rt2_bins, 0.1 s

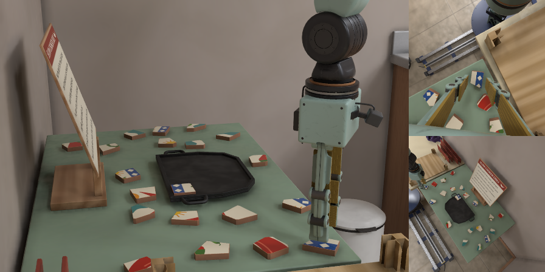R 502 103 58, 1 0 -100, -41 91 -1, 56. Base. Camera -115 918 539, 72 -62 -30, -65 -76 -1

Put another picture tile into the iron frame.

0 128 128 126 128 128 128 174 128 128 128
